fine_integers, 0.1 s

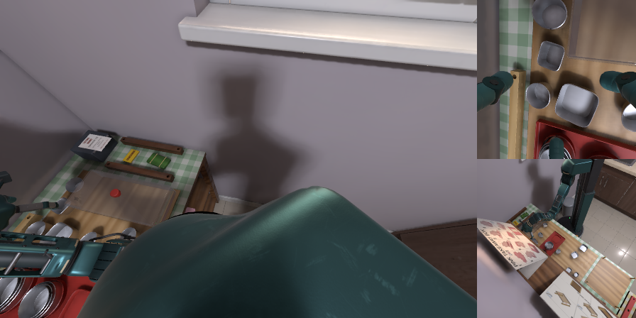R 576 341 172, 39 6 -92, -91 -15 -39, 102, tips 0 -59 152, 51 30 152, -51 29 152. Base. Head -42 59. Camera 82 -46 651, 38 -35 -86, -68 -74 0
57555,34103,17220,-21482,18154,-3700,10163,0,-5927,15232,5126,2959,15249,-5099,2944,15247,0,0,0,-7410,10249

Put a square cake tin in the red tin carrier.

57496,34043,17309,-21467,18135,-3706,10165,0,-5944,15231,5121,2952,15249,-5131,2958,15247,624,7,277,-7412,10250
